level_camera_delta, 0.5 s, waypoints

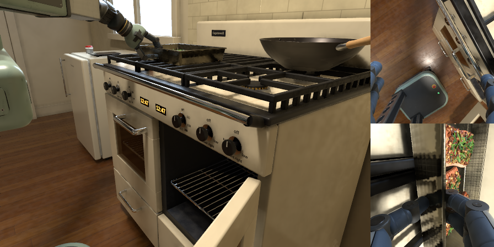R -112 103 1048, 65 59 47, 48 -80 35, 0, tips 0 -12 143, 12 5 146, -12 5 146. L -461 -58 1047, 5 98 17, 100 -5 1, 126, tips 0 75 145, 12 -74 147, -12 -74 147. Camera 1071, 0 36 93, 100 0 0

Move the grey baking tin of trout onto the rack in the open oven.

R501489501504500495499t500518491i500481490m500481490 L500500500
